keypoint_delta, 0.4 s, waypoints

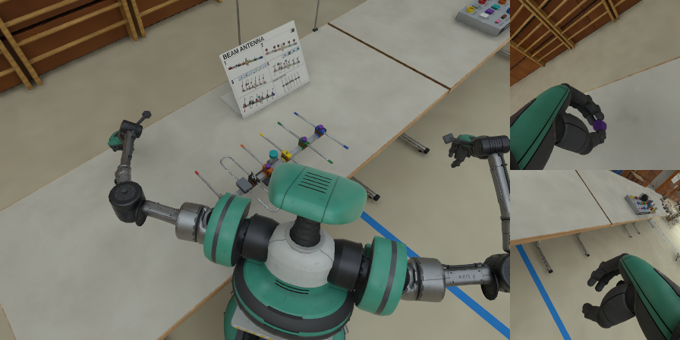R 648 920 704, 1 100 0, 32 0 95, 27, tips 15 26 124, 24 68 125, 6 68 125, -10 40 66, -22 39 60. L -541 1094 904, -1 100 1, 88 2 -48, 12, tips 15 -32 124, 24 -60 126, 6 -60 125, -10 -42 56, -22 -42 51. Base. Camera 1157, -1 81 59, 100 2 0

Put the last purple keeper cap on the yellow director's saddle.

R500500500502501505499501497t500500500i500500500m500500500r500500500l501500500 L599480490490499500517500496t502488497i499507498m500505498r500499499l500500500 B500500500
